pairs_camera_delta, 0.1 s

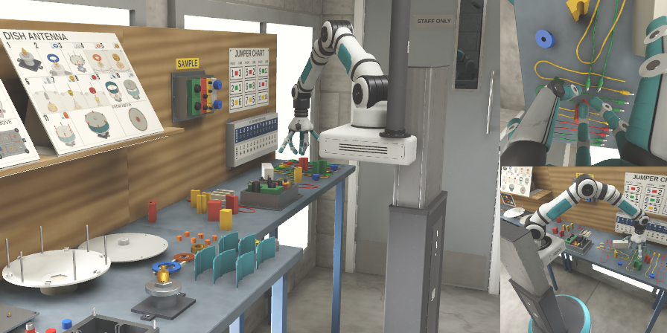R 213 -64 2623, -1 98 18, -42 -17 89, 21, tips 0 -19 147, 112 -36 129, 10 15 146, -11 15 146, -113 -37 129. Base. Camera 540, 0 -98 -19

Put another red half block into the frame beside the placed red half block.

position x=+12 y=-9 z=+54 rotation rx=+0.4 ry=-4.3 rz=-1.4 grip=+1 thumb thumb_x=+0 thumb_y=-1 thumb_z=+0 index index_x=+0 index_y=+0 index_z=+0 middle middle_x=+0 middle_y=+0 middle_z=+0 ring ring_x=+0 ring_y=+0 ring_z=+0 little little_x=+0 little_y=+0 little_z=+0 | base forward=+0 left=+0 turn_left=+0.0
